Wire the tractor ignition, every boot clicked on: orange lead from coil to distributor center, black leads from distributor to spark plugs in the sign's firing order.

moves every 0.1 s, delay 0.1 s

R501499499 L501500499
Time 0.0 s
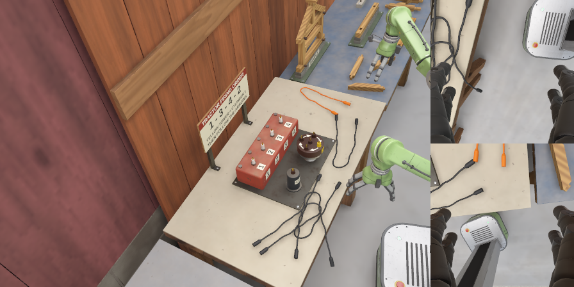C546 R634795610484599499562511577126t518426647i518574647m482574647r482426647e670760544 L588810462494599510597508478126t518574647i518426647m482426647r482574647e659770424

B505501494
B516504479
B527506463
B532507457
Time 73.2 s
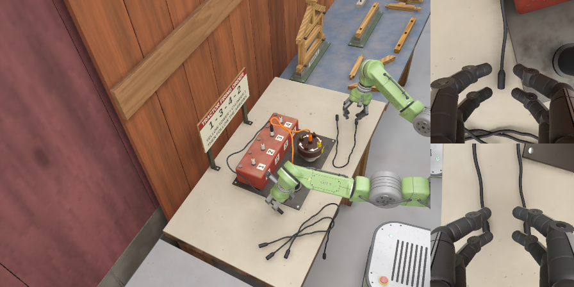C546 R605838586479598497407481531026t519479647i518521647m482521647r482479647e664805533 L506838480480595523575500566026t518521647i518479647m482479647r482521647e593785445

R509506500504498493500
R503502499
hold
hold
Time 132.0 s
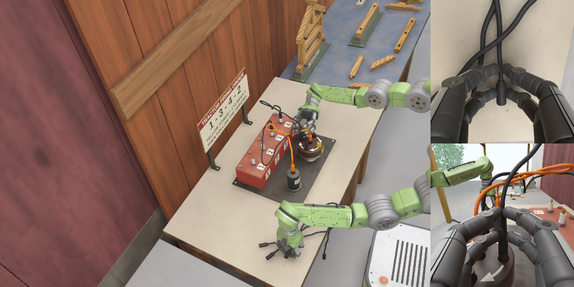C546 R541816554460497408408502540000t519494648i518509649m482512646r482489646e622790565 L513853434500600500580500440001t519506647i518489647m482486646r482512646e589801434

hold
hold
hold
R500496499
R500495499
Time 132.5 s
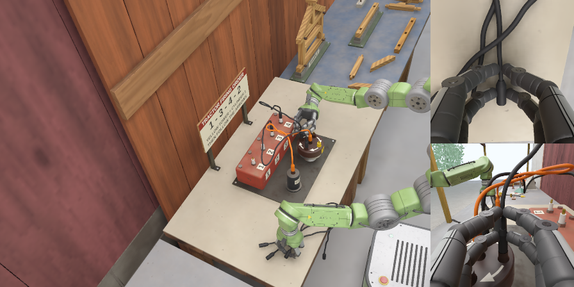C546 R541816554460498408408502540000t519494648i518509649m482512646r482489646e622790565 L513853434500600500580500440001t519506647i518489647m482486646r482512646e589801434

hold
R501497499
hold
hold
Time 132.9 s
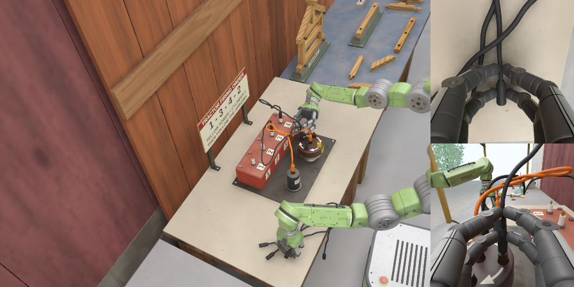C546 R541815554460497409408502540000t519494648i518509649m482512646r482489646e622790565 L513853434500600501580500440001t519506647i518489647m482486646r482512646e589801434

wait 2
R501495499
R501490499
R501489499
R501490499
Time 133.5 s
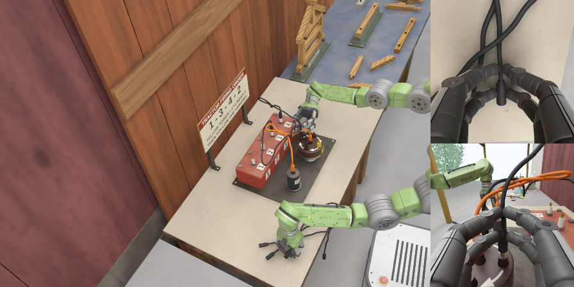C546 R541813554460497409409502540000t519494648i518509649m482512646r482489646e623790564 L513853434500600500580500440001t519506647i518489647m482486646r482512646e589801434

R501494499
R501498499
R501499499499500501500
hold
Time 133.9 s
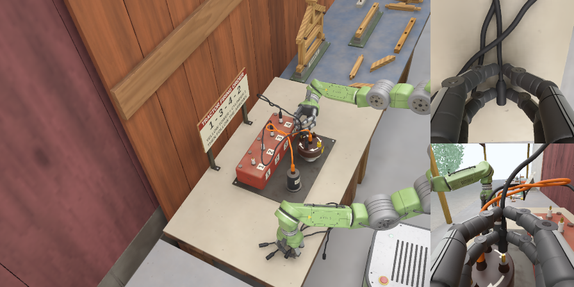C546 R541810554460497409408502540000t519494648i518509649m482512646r482489646e623790564 L513853434500600501580500440001t519506647i518489647m482486646r482512646e589801434

R501499499500500500500
hold
hold
hold
